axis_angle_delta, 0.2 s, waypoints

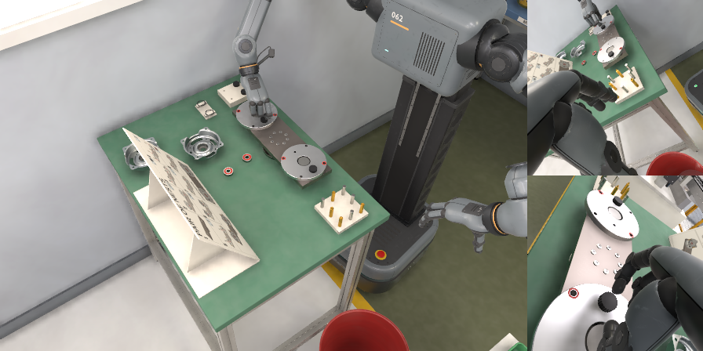R 394 -331 81, 1 0 -100, 42 91 0, 19, tips 18 22 108, 26 70 109, 6 44 74, -13 41 67. L 449 381 241, 0 0 -100, 0 100 0, 96, tips 17 13 122, 29 -106 123, 6 -107 125, -18 -107 121. Base. Camera 1109 502 1124, -41 -47 -78, -74 68 -3

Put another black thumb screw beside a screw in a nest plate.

right position: -1.4 -3.3 0.5; rotation: 0.00 0.00 1.00 21.7; gripper: 1.9; thumb: 0.0 -0.1 0.0; index: 0.1 0.1 0.0; middle: 0.0 0.0 0.0; ring: 0.0 0.0 0.0
left position: 0.0 -0.1 0.0
base: 0.0 0.0 0.0
